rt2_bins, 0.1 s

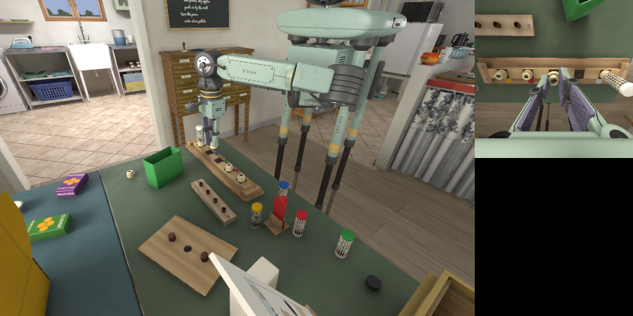R 645 -89 119, 1 0 -100, -19 -98 0, 18. Camera 1078 440 472, -61 -58 -53, -70 72 1

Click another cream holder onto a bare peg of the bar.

0 125 129 120 128 128 128 235
